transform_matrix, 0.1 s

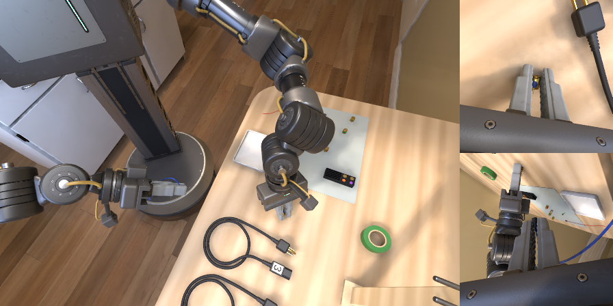R 508 185 154, 11 85 -52, -74 -27 -61, 5. L 597 412 16, 34 3 -94, 9 -100 0, 11. Camera 734 273 636, -50 8 -86, 28 96 -8
right matrix: 0.658 -0.744 0.115 0.508 -0.455 -0.272 0.848 0.185 -0.600 -0.610 -0.517 0.154; gripper: 0.005
left matrix: 0.935 0.088 0.344 0.597 0.084 -0.996 0.026 0.412 0.345 0.005 -0.938 0.016; gripper: 0.011

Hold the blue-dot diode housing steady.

right matrix: 0.658 -0.744 0.115 0.508 -0.455 -0.272 0.848 0.185 -0.600 -0.610 -0.518 0.154; gripper: 0.000
left matrix: 0.934 0.088 0.345 0.597 0.084 -0.996 0.026 0.412 0.346 0.004 -0.938 0.015; gripper: 0.021
